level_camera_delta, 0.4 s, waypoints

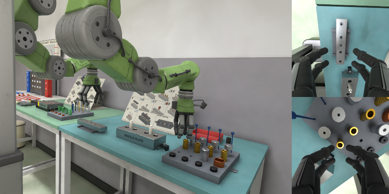R 166 234 764, 0 100 0, 9 0 -100, 27, tips 18 -21 147, 18 22 146, -18 21 146, -18 -22 146. L -293 170 1043, 0 100 0, 63 0 78, 60, tips 18 38 147, 18 -38 147, -18 -38 147, -18 38 147. Base. Camera 299, 1 12 99, 100 -6 0

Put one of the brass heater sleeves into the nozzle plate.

R500514500500501500499t500501500i500499500m500499500r500501500 L500500500500500500501t500500500i500500501m500500501r500500501 B500500500
